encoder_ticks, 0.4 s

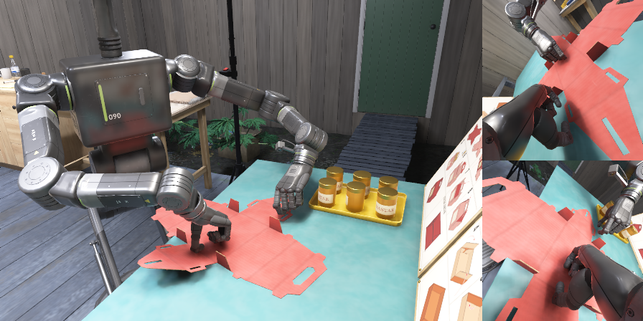R joints 66 10 -68 66 84 -75 -58, 495 36 0, 4 -10 -99, -25 96 -11, 18, tips 17 24 106, 17 70 108, 6 44 75, -10 40 66, -21 39 60. L joints 47 56 -49 85 101 -59 -70, 508 284 13, 19 -6 -98, -23 97 -11, 18, tips 17 -24 107, 17 -70 107, 6 -43 74, -10 -40 66, -21 -39 60. Torso joints 268. Base. Camera 1172 -269 554, -78 48 -40, 54 84 -5
2798,2161,1273,2794,3003,1197,1390,18,17,24,106,17,70,108,6,44,75,-10,40,66,-21,39,60,2582,2686,1494,3014,3199,1379,1254,18,17,-24,107,17,-70,107,6,-43,74,-10,-40,66,-21,-39,60,268,0,0,2048

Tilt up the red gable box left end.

2794,2154,1261,2784,2991,1200,1393,26,17,24,107,14,85,113,6,44,75,-10,40,65,-21,39,60,2569,2669,1490,2997,3191,1392,1240,18,17,-24,107,17,-71,108,7,-43,74,-10,-40,65,-22,-39,60,267,0,0,2048
